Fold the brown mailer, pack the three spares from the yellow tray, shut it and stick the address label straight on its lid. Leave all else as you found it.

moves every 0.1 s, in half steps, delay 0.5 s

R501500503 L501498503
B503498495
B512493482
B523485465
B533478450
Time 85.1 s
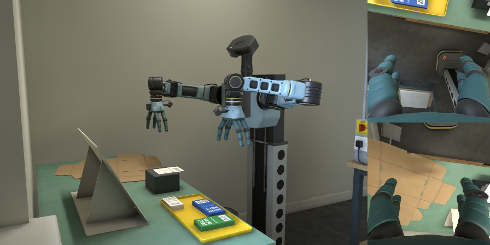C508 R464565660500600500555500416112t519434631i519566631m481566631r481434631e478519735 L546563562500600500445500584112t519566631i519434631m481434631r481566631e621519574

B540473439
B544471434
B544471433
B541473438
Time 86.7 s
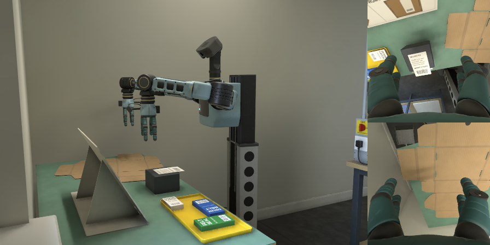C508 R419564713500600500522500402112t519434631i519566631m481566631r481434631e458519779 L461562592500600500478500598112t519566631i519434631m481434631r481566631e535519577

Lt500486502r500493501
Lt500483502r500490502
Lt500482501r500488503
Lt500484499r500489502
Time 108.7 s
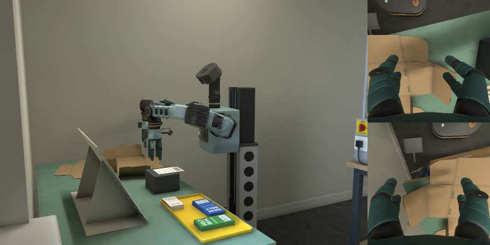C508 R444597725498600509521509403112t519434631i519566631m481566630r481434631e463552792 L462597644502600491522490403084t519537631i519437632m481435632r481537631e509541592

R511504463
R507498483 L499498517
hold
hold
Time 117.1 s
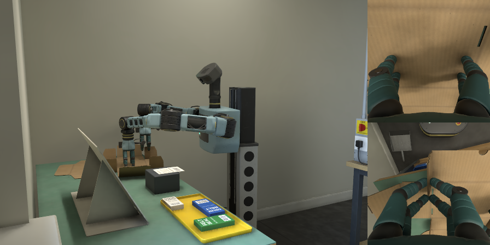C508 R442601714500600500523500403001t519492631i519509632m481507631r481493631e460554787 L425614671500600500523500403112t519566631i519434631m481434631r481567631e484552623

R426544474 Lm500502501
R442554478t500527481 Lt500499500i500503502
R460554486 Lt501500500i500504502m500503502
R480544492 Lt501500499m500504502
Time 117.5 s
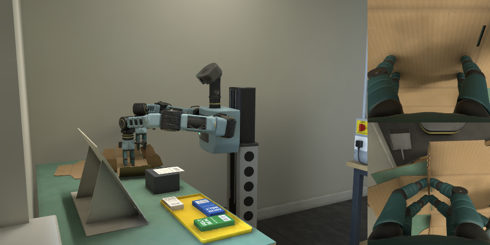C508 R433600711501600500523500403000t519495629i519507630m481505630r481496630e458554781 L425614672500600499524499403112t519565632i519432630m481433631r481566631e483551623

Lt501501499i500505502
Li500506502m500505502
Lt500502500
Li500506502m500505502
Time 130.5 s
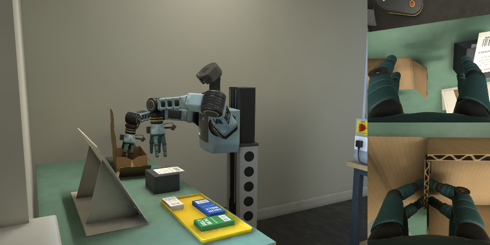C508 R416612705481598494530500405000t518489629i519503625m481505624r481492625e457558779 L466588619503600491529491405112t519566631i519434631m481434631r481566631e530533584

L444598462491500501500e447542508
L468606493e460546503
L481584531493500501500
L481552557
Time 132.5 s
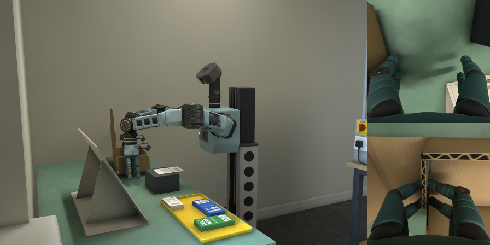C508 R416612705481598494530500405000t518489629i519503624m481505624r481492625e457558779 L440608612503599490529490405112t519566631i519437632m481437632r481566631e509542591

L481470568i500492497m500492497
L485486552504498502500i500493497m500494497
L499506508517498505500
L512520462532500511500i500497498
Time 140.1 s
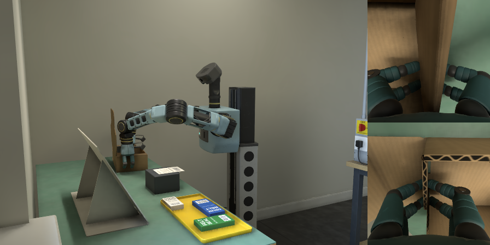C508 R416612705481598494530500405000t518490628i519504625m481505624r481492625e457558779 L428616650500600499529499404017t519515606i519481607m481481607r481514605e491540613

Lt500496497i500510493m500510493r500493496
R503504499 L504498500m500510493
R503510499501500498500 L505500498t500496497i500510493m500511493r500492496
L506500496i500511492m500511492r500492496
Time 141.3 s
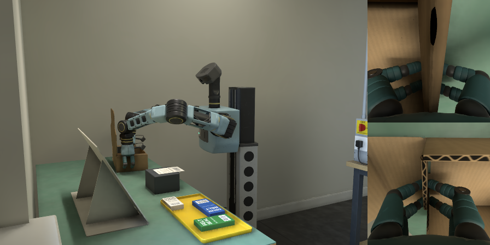C508 R416612705481598494530500405000t518490628i519504625m481505624r481492625e457558779 L428616650500600499529499404012t519512606i519484607m481484607r481512604e491540613

L502500501506500502500t500494494i500513488m500514488r500489493
L502508501i500514488
L503518499m500514487r500489492
L503526499t500494494m500514487
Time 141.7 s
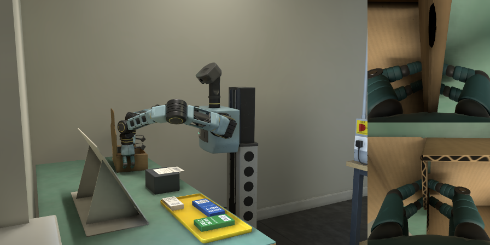C508 R416612705481598494531500405000t518490628i519504625m481505624r481492625e457558779 L428616650500600499529499404011t519512606i519484607m481485607r481511604e491540613

L503532499t500493494i500513488r500489493
L503534499504502500500t500493493i500513487m500513487r500488492
L503536499m500513487
Li500512487
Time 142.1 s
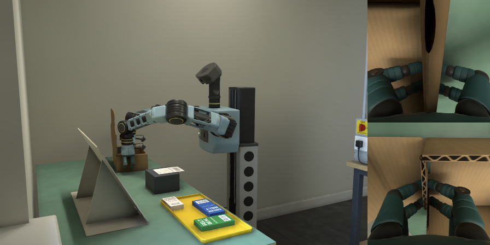C508 R416612705481598494530500405000t518490628i519504625m481505624r481492625e457558779 L428617650500600500529500404009t519511605i519486606m481486607r481511603e491540612

hold
Li500510489m500510489
Li500510490
hold
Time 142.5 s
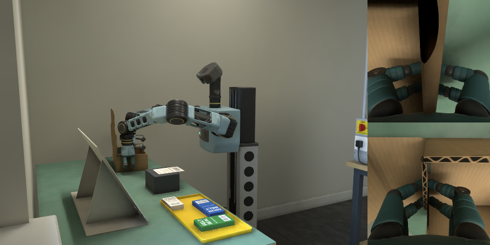C508 R416612705481598494530500405000t517490628i519504625m481505624r481492625e457558778 L428617650500600500529500404005t519510605i519489605m481489605r481510602e491541612

Li500509490
Lt500497496i500506494m500506493r500492496
Lt500499498i500502497m500502496r500496499
Lt500502500i500498500m500498499r500500502
L503536499t500504501i500495501m500495501r500503504
Lt500504501i500493502m500493502r500504504
Lt500504501i500493502r500504504
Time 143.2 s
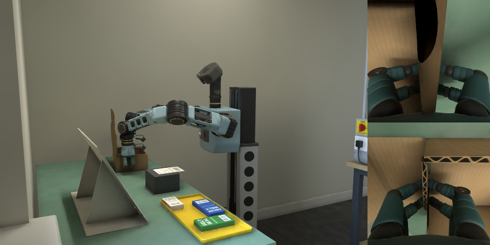C508 R416612705481598494530500405000t517490628i519504625m481505624r481492625e457558778 L428617650500600500529500404004t519510605i519490604m481490605r481510602e491541612

Lt500498501i500499502m500499502r500499503
hold
Lt500498501i500501501m500501501r500498501
Lm500500501
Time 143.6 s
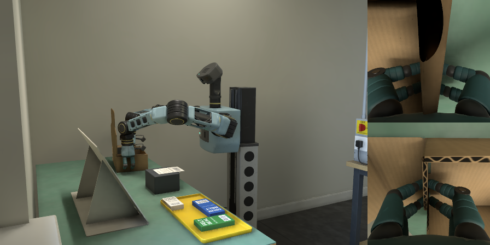C508 R416612705481598494530500405000t517490628i519504625m481505624r481492625e457558778 L428617650499600501529501404012t519514606i519486605m481486605r481513604e491541612

Lt500499501
hold
R499502497500500500500 L499502497500500500500
Lr500499501
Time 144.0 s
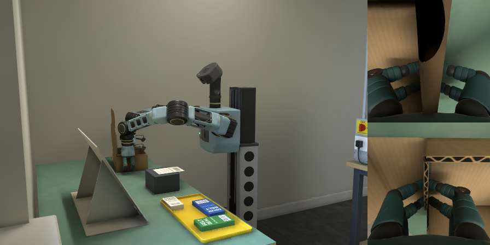C508 R416612705481598494530500405000t517490628i519504625m481505624r481492625e457558778 L428617650499600501529502404013t519513608i519484607m481484607r481513607e491541611

Li500500501
Lm500501500
Li500501500
R500506500t500505498i500495497m500491495r500510495 L500514500r500499499
R500510500501500498500 L501528498503500499500
R500514500502500496500 L502538496
L502538496r500499500
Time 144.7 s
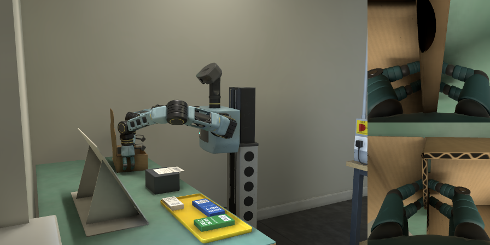C508 R416612705481598494530500405000t518490628i519504625m481505624r481492625e457558778 L428617650499600501529501404013t519513609i519484608m481484608r481513608e492541611

hold
Rt500503499i500497499m500494497r500506497
hold
hold
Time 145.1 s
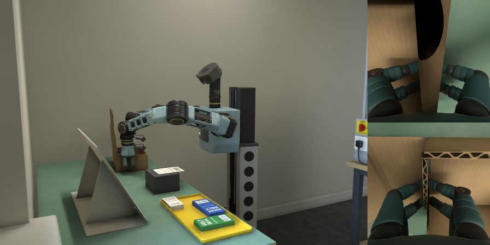C508 R416612705481598494530500405000t518490628i519504625m481505624r481492625e457558778 L428617650498600502529502404012t519513609i519484608m481485608r481513608e491541611

hold
L502538496
hold
hold
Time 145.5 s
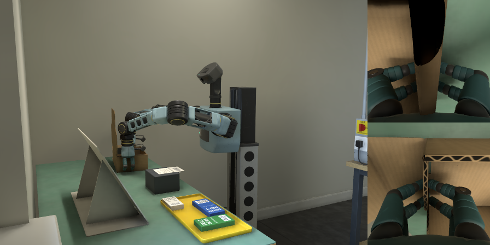C508 R416613705482598494530500405000t517490628i519505625m481506624r481491625e457559778 L428618650498600502529503404012t519513609i519484608m481485608r481512608e491542611

hold
L502526496
L502514496
L501504498t500502500i500498500m500498500r500502500
L501494498499500497500t500505500i500495500m500495500r500505500
R498508499 L500492500497500497500t500508500i500493500m500493500r500508500
L499494502494500498500i500493500m500493500
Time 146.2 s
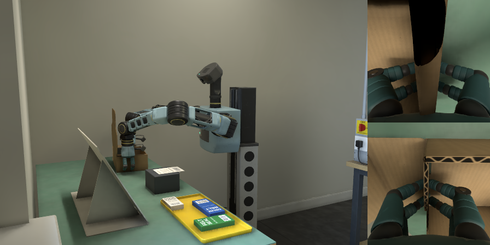C508 R416613705482598494530500405000t517490628i519505625m481505624r481491625e457559778 L428618650498600502529503404012t519513609i519484608m481485608r481512608e491542611

L500496504i500495501m500494501r500505501
Li500498501m500498501
Li500500501
Lm500501500
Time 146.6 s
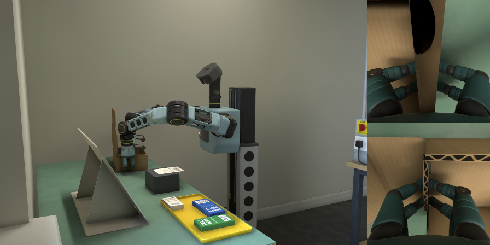C508 R416613705482598495530500405000t517490628i519505625m481505624r481491625e457559778 L428617649500600502529502404018t519515609i519481608m481481608r481515608e491541611

hold
Li500501500
hold
L501504498
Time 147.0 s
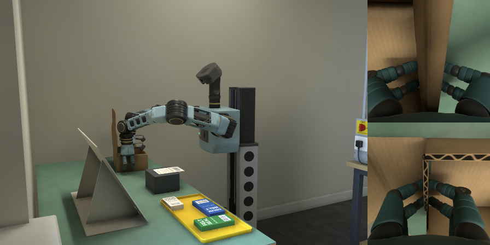C508 R416613705482598495530500405000t517490628i519505625m481505624r481491625e457558778 L428616650500600499529499404029t519521609i519476609m481476609r481521609e491540612

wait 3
L500502500t500495500m500505500r500495500
hold
Lm500500501r500495500
Lt500495500m500498500r500495500
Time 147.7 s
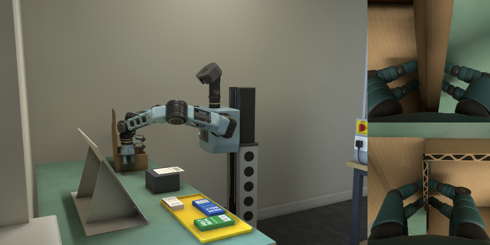C508 R416613705482598495530500405000t517490628i519505625m481505624r481491625e457558778 L428616650500600499529499404028t519521609i519477609m481476609r481521609e491541612

Lt500495500r500495500
Lt500495500r500495500
Lt500499500r500495500
Lt500498498i500506497m500506497r500496497
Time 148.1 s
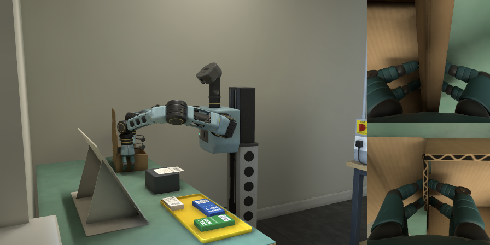C508 R416613705482598495530500405000t517490628i519505625m481505624r481491625e457558778 L428617650500600499529499404023t519516609i519477609m481479609r481517609e491541612

Lt500492493i500516490m500516490r500488489
Lt500487488i500523482m500523482r500481481
Lt500487488i500520484m500520484r500480480
Lt500491492i500512492m500512492r500484485
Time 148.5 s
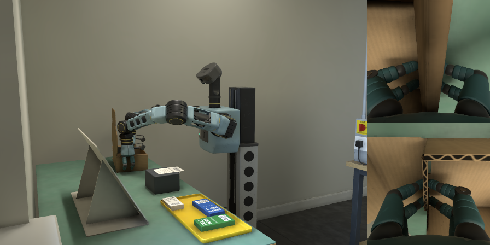C508 R416613705482598495530500405000t517490628i519505625m481505624r481491625e457558778 L428617649500600499529499404019t519512609i519477609m481477609r481512609e491541612

Lt500491493m500511493
hold
hold
L500500504494500498500r500485484
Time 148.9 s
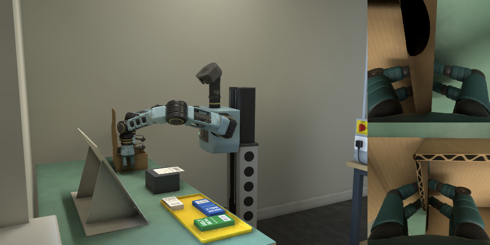C508 R416613705482598495530500405000t517490628i519505625m481505624r481491625e457558778 L428617649500600500529500404003t519507605i519488604m481488604r481507606e491541612

L501502503489500495500
L501512503
L501522503
L501528503
L501532503
L501534503i500513489m500513489r500485485
L501536503
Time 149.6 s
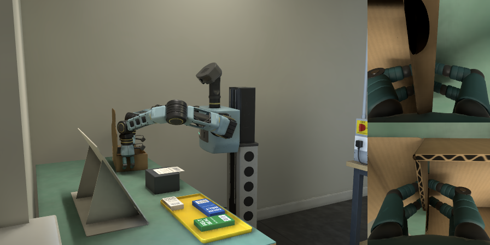C508 R416613705482598495530500405000t517490628i519505625m481505624r481491625e457558778 L428617649501600497529496404003t519507605i519488604m481488604r481506606e490541614

hold
hold
Lt500493494i500511492m500511492r500487487
Lt500495496i500507495m500508495r500490491
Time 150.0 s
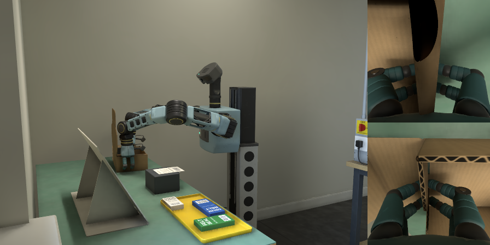C508 R416613705482598495530500405000t517490628i519505625m481505624r481491625e457559778 L428618649501600497529497404003t519507605i519488604m481488604r481506606e490541613

L502536501t500498498i500504498m500504498r500493494
Lt500500501i500500501m500500501r500497498
Lt500501501i500497502m500498502r500500499
Lt500502502i500496503m500497503r500501500
Lt500502502i500496503m500496503r500502501
Lt500502501i500496502m500496502
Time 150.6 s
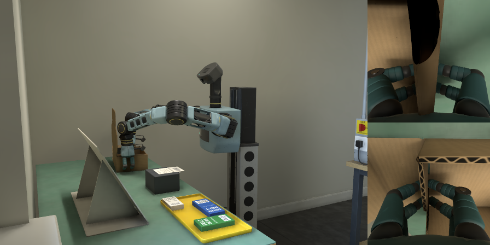C508 R416613705482598495530500405000t517490628i519505625m481505624r481491625e457559778 L428618649501600498529498404003t519507605i519488604m481487604r481506606e490542613

L501536503t500499501i500499501m500499501r500499501
Lt500499501i500500501m500500501r500499501
hold
L501534503i500500501m500500501r500500501
L501526503t500503500i500499501m500499501r500503501
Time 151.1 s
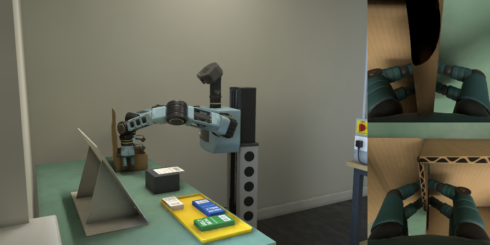C508 R416613705482598495530500405000t517490628i519505625m481505624r481491625e457559778 L428618649501600497529497404010t519509607i519483606m481483606r481508606e490541613

L501516503t500508501i500498501m500498501r500509502
L501504503t500511501i500497501m500497501r500512502
L501496503t500509501m500497501r500510501
L500494506500500500500
L499496508506500502500
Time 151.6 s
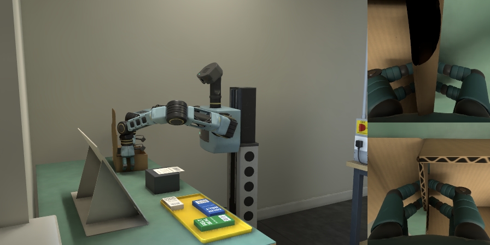C508 R416613705482598495530500405000t517490628i519505625m481505624r481491625e457559778 L428618649501600497529497404011t519509608i519482608m481482608r481509607e490541613

L500498506t500501500
L501500503504500502500
hold
hold
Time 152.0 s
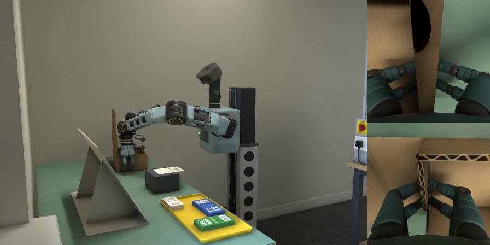C508 R416613705482598495530500405000t517490628i519505625m481505624r481491625e457559778 L428617649501600497529497404024t519520609i519479609m481479609r481520609e490541613

hold
Lt500495500i500505500m500505500r500495500
hold
Lt500495500i500499500m500505500r500495500
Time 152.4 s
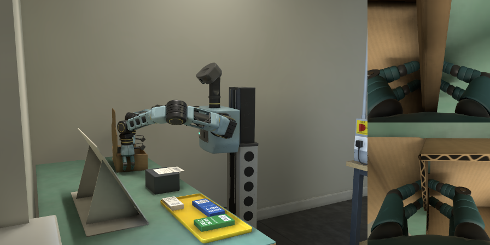C508 R416613705482598495530500405000t517490628i519505625m481505624r481491625e457558778 L428617650500600500529500404025t519521609i519479609m481479609r481521609e491541612

Lt500495500i500498500m500499500r500495500
L500500500t500495500i500497500m500499500r500495500
Lt500495500r500495500
Lt500495500r500495500
Lt500500499r500495500
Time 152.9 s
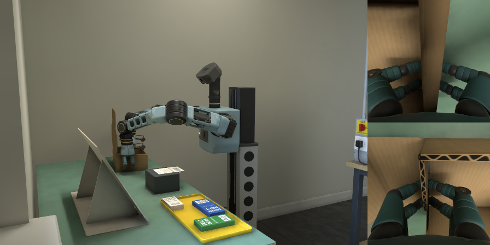C508 R416613705482598495530500405000t517490628i519505625m481505624r481491625e457558778 L428617650500600499529499404018t519516609i519482609m481482609r481516609e491541612

Lt500494496i500510495m500510494r500492494
Lt500489490i500519487m500519486r500485486
Lt500485486i500523479m500524478r500480478
Lt500489490i500517486m500518485r500483483
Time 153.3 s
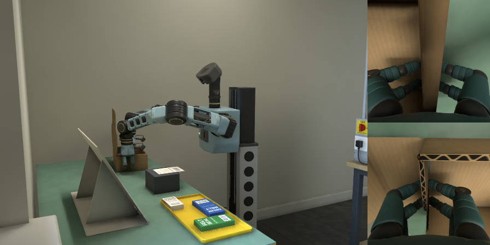C508 R416613705482598495530500405000t517490628i519505625m481505624r481491625e457558778 L428617650500600499529499404016t519511610i519479609m481481610r481512609e491541612

Li500514488m500516487
hold
hold
L501500503494500498500
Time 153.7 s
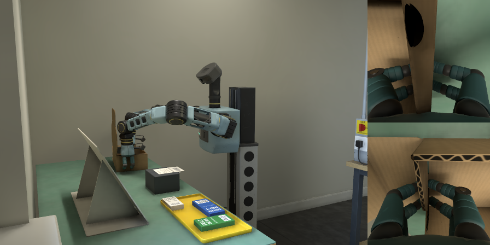C508 R416613705482598495530500405000t517490628i519505625m481505624r481491625e457558778 L428617649500600500529500404003t519507606i519488604m481488606r481507606e491541612

L501504503491500496500
L501512503491500496500
L501524503
L501528503t500490492i500515487
L501532503
L502534501t500490491m500516485
L502536501
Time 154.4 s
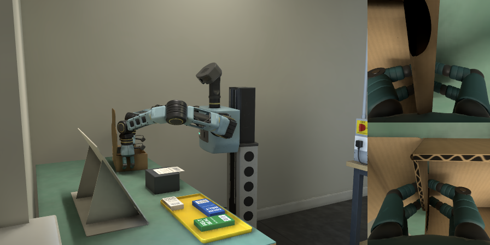C508 R416613705482598495530500405000t517490628i519505625m481505624r481491625e457558778 L428617649501600497529497404003t519507606i519488605m481488606r481507606e490541613

hold
hold
Lt500491492i500513489m500515487r500485486
Lt500493495i500510493m500512491r500489490
